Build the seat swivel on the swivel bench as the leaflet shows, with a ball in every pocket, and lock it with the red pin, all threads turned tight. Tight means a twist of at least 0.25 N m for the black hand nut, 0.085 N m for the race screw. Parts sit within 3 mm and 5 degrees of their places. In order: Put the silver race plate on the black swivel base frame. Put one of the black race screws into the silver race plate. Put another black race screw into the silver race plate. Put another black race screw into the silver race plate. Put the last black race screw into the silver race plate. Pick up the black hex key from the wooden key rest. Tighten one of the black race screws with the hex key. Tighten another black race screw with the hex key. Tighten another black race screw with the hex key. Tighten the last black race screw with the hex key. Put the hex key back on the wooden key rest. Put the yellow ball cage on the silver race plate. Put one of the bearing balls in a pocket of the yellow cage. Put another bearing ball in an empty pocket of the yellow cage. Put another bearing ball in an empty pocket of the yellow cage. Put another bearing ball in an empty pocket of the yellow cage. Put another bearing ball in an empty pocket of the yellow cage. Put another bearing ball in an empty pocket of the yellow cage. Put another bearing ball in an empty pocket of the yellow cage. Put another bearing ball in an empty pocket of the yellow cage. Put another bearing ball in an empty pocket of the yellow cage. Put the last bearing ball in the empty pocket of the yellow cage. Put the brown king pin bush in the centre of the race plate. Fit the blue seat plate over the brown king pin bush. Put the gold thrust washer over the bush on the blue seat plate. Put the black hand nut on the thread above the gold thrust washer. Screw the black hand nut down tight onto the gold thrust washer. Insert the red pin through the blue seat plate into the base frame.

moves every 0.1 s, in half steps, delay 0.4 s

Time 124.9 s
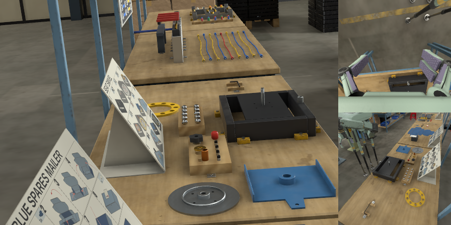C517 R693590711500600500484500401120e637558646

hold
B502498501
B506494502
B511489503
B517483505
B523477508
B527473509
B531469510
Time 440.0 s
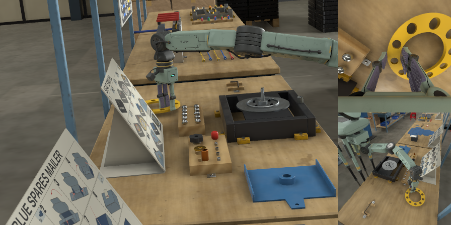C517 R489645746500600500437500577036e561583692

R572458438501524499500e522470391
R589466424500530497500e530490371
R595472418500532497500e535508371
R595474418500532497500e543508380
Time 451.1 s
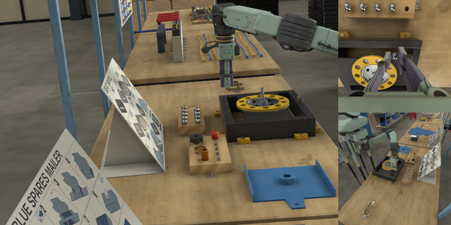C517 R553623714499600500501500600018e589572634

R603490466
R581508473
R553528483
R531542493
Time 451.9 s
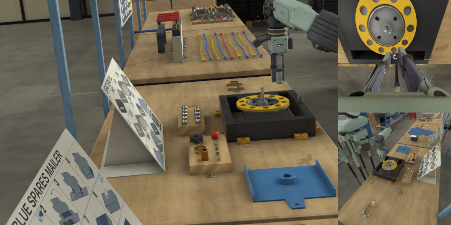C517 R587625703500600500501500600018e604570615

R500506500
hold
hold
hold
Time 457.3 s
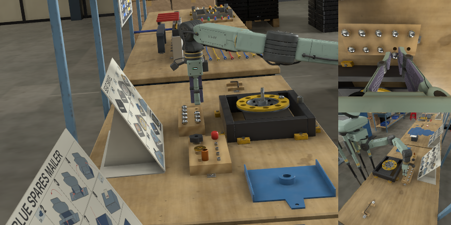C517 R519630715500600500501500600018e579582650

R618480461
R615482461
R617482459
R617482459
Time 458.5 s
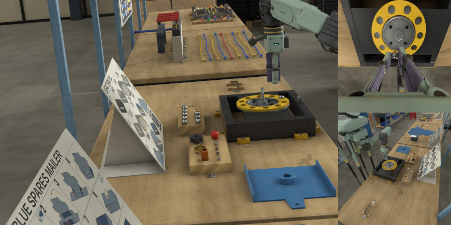C517 R583620693499600500501500600018e611572608

R504542498
R501532499
R500518500
hold
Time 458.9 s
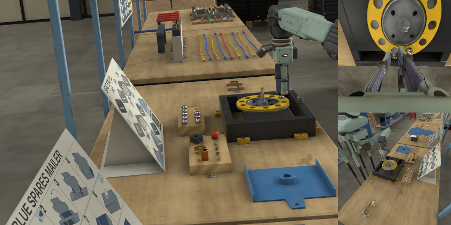C517 R588631691500600500501500600018e612576605

R500500500
hold
hold
R499500501
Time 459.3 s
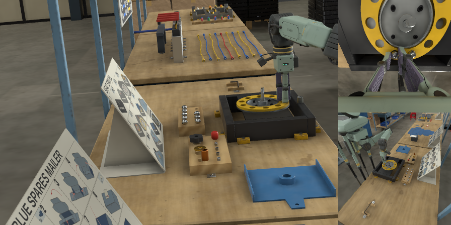C517 R588635691500600500501500600018e612578605

R496500502
R496500502
R499500501500500500510
R500500500
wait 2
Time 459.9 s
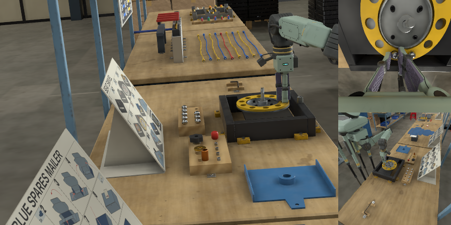C517 R587635692500600500501500600018e612578605

R500498500
R500486500
R499468501
R490440502
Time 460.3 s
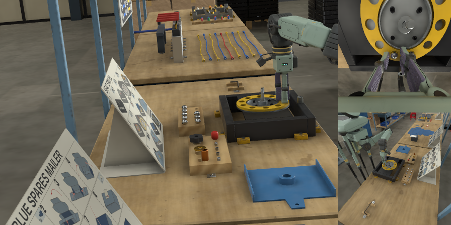C517 R587635692500600500501500600028e612578605

R475420504
R443426510
R412450518e461484540
R392486522e447502547
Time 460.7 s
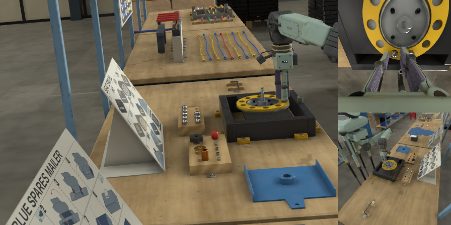C517 R587630692500600500501500600028e612575606

R384512522e443512549
R384524522e445518550
R384526522500500503500
R384528522
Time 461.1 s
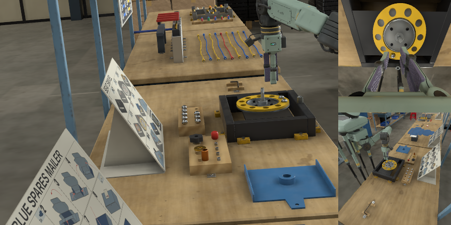C517 R569617695501600500501500600028e605571614

R384528522
R381530522
R387532522
R403542518
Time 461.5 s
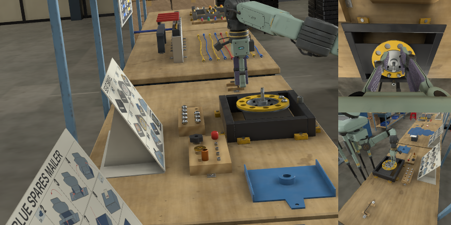C517 R548621699502600500501500600028e593575626

R424554516
R452566508
R475570504
R489558503
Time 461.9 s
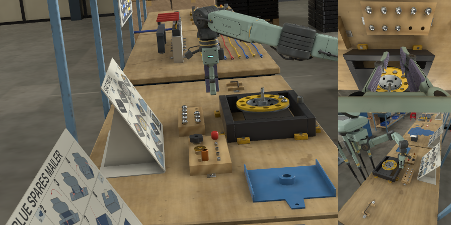C517 R521629704502600500501500600028e583580641

R496542502
R500520500
hold
hold
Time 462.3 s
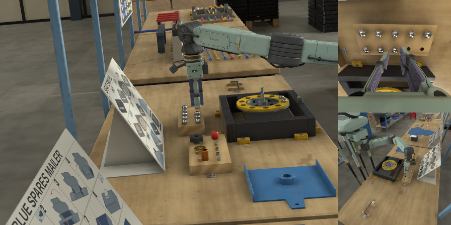C517 R514642706501600500501500600028e580587645

R500500500500500500472
hold
hold
hold
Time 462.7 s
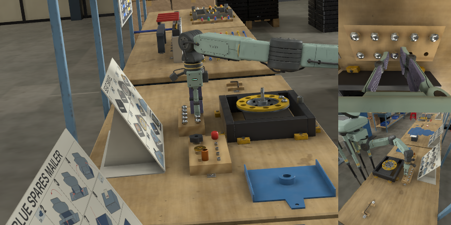C517 R514645706500600500501500600028e580588644

hold
hold
hold
hold
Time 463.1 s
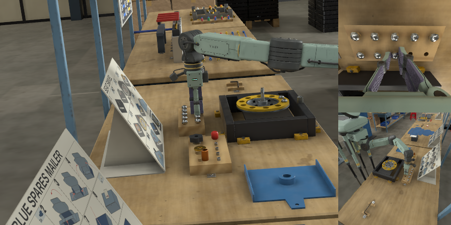C517 R514645706500600500501500600019e580588644

R500498500
R500482500
R507466501
R540450503
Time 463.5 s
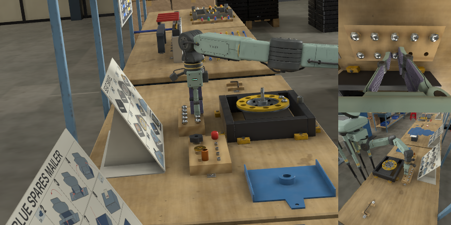C517 R514645706500600500501500600018e580588644

R577446507
R605456508
R622470510e532478446
R631476512
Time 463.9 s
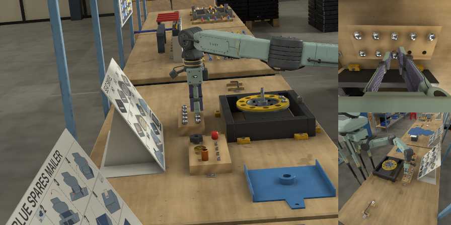C517 R517638706500600500501500600018e581585642

R634476512
R632476511
R630478511
R620486510
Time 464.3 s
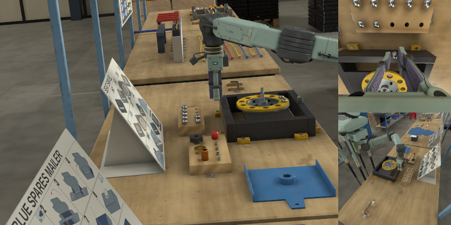C517 R542630708499600500501500600018e588579631

R604496510
R573518509e505504488
R540536503
R517542502
